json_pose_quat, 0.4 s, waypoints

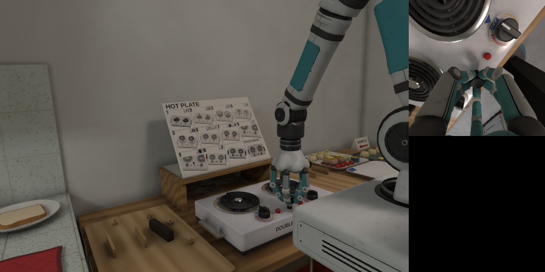R 404 -32 108, 1 -1 -100, -92 39 -1, 22, tips 0 -17 147, 17 -6 146, 12 16 146, -12 16 147, -18 -5 147. Base. Camera -159 554 446, 87 -47 -18, -48 -87 -5
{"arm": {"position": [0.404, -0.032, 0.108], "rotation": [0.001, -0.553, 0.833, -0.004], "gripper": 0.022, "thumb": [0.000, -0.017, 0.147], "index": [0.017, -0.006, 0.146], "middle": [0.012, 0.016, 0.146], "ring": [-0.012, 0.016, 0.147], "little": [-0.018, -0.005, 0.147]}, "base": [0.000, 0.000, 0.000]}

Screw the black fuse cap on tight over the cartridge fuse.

{"arm": {"position": [0.403, -0.032, 0.104], "rotation": [0.001, -0.552, 0.834, -0.002], "gripper": 0.007, "thumb": [0.000, -0.008, 0.142], "index": [0.006, -0.002, 0.140], "middle": [0.004, 0.006, 0.140], "ring": [-0.005, 0.004, 0.141], "little": [-0.006, -0.001, 0.141]}}
